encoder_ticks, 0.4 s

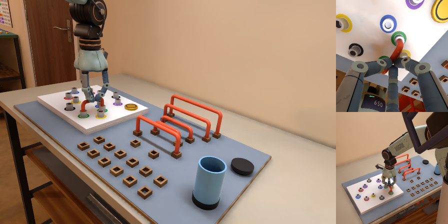R joints -14 19 109 -3 43 105, 430 108 88, 1 0 -100, 1 -100 0, 4, tips 0 -9 144, 8 8 146, -8 8 146. Torso joints 256. Base. Camera 52 -501 362, 72 57 -40, 65 -75 9
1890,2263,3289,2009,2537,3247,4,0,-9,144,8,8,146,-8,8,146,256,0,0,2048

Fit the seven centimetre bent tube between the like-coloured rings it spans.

1910,2237,3282,2013,2571,3125,31,0,-24,146,20,12,146,-20,11,146,256,0,0,2048
